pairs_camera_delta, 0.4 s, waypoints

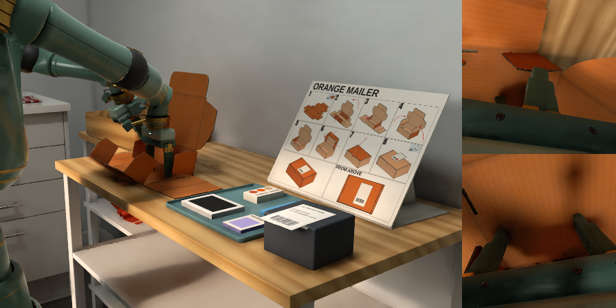R -202 44 1456, 0 98 22, -60 -18 78, 90. L -271 -59 1578, 34 83 44, 73 -53 44, 0. Base. Camera 375, 0 -98 -22

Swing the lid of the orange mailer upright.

R: position x=-12 y=-55 z=-42 rotation rx=-0.4 ry=-6.0 rz=-1.2 grip=-61 | L: position x=-10 y=+9 z=-6 rotation rx=-0.2 ry=+0.0 rz=+0.3 | base forward=+0 left=+0 turn_left=+0.0
